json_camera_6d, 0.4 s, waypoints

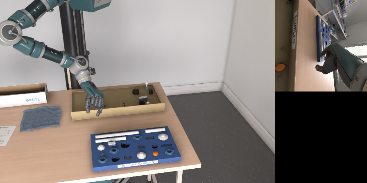R -201 92 1403, -17 97 15, 90 22 -39, 21, tips 15 21 125, 15 72 126, 6 43 74, -10 40 66, -21 39 59. Base. Camera 1600, 0 -87 -49
{"arm": {"position": [-0.201, 0.092, 1.403], "rotation": [0.409, -0.065, 0.910, 0.896, 0.216, -0.388], "gripper": 0.021, "thumb": [0.015, 0.021, 0.125], "index": [0.015, 0.072, 0.126], "middle": [0.006, 0.043, 0.074], "ring": [-0.010, 0.040, 0.066], "little": [-0.021, 0.039, 0.059]}, "base": [0.000, 0.000, 0.000]}

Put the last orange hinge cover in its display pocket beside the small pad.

{"arm": {"position": [-0.228, 0.055, 1.490], "rotation": [0.408, -0.069, 0.910, 0.896, 0.220, -0.385], "gripper": 0.022, "thumb": [0.015, 0.022, 0.125], "index": [0.015, 0.072, 0.126], "middle": [0.006, 0.044, 0.074], "ring": [-0.010, 0.040, 0.066], "little": [-0.021, 0.039, 0.058]}, "base": [0.000, 0.000, 0.000]}
